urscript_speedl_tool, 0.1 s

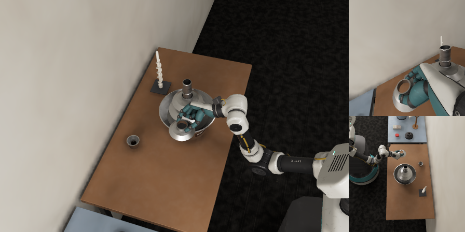R -13 1111 809, -69 57 -45, -54 0 84, 25, tips 15 18 124, 16 72 126, 6 44 63, -10 42 56, -22 41 52. Base. Camera 1397, -3 79 61, 100 4 0

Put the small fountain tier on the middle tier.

speedl(in_tool([0.065, 0.144, -0.175, -0.31, 0.02, 0.20]), a=5)
rq_move(229)
set_thumb([0.000, 0.000, 0.000])
set_index([0.000, 0.000, 0.000])
set_middle([0.000, 0.000, 0.000])
set_ring([0.000, 0.000, 0.000])
set_little([0.000, 0.000, 0.000])
set_base([0.000, 0.000, 0.00])
